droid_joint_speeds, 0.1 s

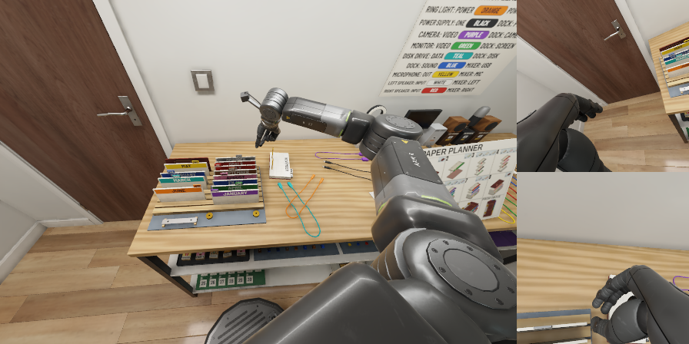R joints 86 55 -82 90 -118 77 -84, 576 -334 162, 10 35 -93, 60 -77 -22, 9, tips 15 35 125, 24 59 126, 7 59 126, -10 40 66, -22 39 59. L joints 32 119 19 117 121 -86 33, 272 341 477, 0 0 -100, -100 0 0, 96, tips 15 12 123, 21 -106 124, 4 -106 125, -13 -107 122, -28 -104 102. Torso joints 309. Base. Head -30 44. Camera 76 -41 582, 61 -36 -71, -50 -87 1

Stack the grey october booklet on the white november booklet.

[0.09, -0.39, -0.25, 0.14, -0.65, 0.08, -0.27, 0.90, 0.000, 0.000, 0.000, 0.000, 0.000, 0.000, 0.000, 0.000, 0.000, 0.000, 0.000, 0.000, 0.000, 0.000, 0.000, 0.00, 0.00, 0.00, 0.00, 0.00, 0.00, 0.00, 0.00, 0.000, 0.000, 0.000, 0.000, 0.000, 0.000, 0.000, 0.000, 0.000, 0.000, 0.000, 0.000, 0.000, 0.000, 0.000, 0.000, 0.000, 0.000, 0.00, 0.00, 0.00]
